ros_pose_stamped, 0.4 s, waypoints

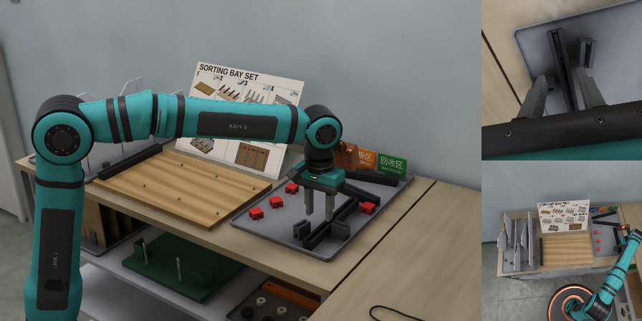R 469 -526 83, 0 0 -100, 18 98 0, 42. Base. Camera -685 -935 827, 79 42 -44, 45 -89 -5
pose: {position: {x: 0.4690, y: -0.5257, z: 0.0828}, orientation: {x: 0.089, y: 0.996, z: -0.001, w: 0.002}}
gripper: {position: 0.0420}
base: {forward: 0.0000, left: 0.0000, turn_left: 0.000}

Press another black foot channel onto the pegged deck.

pose: {position: {x: 0.5059, y: -0.5317, z: 0.0763}, orientation: {x: 0.089, y: 0.996, z: -0.001, w: 0.002}}
base: {forward: 0.0001, left: 0.0001, turn_left: 0.000}
